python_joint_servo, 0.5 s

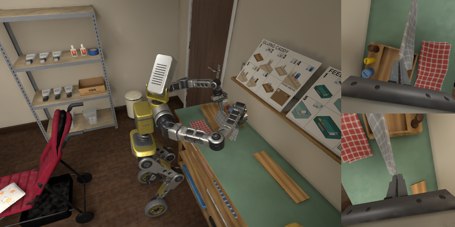R joints 98 49 -82 86 94 -86 -52, 542 -236 187, 25 18 -95, 97 -2 25, 2. L joints 90 14 -70 75 82 -86 -33, 545 -16 189, 24 -31 -92, -97 2 -26, 2. Torso joints 308. Base. Camera -217 -1107 1093, 24 76 -60, 95 -30 0
right.servo_j([1.712, 0.849, -1.435, 1.507, 1.637, -1.500, -0.906])
right.gripper.move(0.002)
left.servo_j([1.573, 0.246, -1.227, 1.316, 1.427, -1.503, -0.581])
left.gripper.move(0.002)
torso.move(0.308)
base.move(0.000, 0.000, 0.000)

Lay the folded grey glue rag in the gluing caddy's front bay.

right.servo_j([1.684, 0.533, -1.429, 1.272, 1.540, -1.377, -0.824])
right.gripper.move(0.001)
left.servo_j([1.584, 0.380, -1.240, 1.150, 1.416, -1.457, -0.906])
